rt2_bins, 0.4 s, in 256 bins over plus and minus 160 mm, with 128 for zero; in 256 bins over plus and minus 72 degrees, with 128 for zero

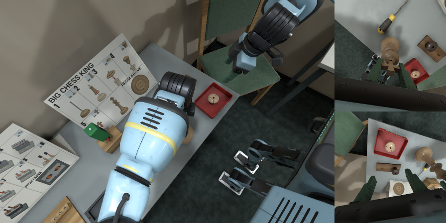R 413 -75 250, 30 16 -94, -46 89 1, 72. L 435 165 223, 0 0 -100, 52 -86 0, 39. Base. Camera 297 295 762, 33 -21 -92, -75 -65 -12

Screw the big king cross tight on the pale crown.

0 128 128 128 128 128 128 88 128 128 128 128 129 123 137 128 128 128
